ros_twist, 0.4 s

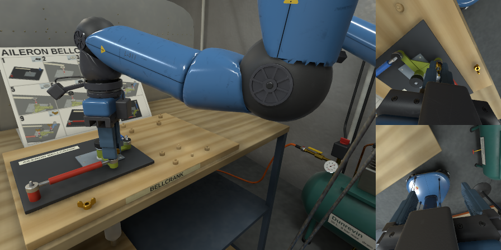R 417 -195 132, 0 0 -100, 0 -100 0, 94. L 351 412 75, 0 0 -100, -91 41 0, 13. Camera -108 415 308, 87 -33 -37, -35 -94 2

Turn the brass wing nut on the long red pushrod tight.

right_twist: {linear: {x: 0.000, y: 0.000, z: 0.000}, angular: {x: 0.00, y: 0.00, z: 0.00}}
right_gripper: {position: 0.094}
left_twist: {linear: {x: 0.001, y: 0.000, z: -0.001}, angular: {x: 0.00, y: 0.00, z: -0.59}}
left_gripper: {position: 0.000}
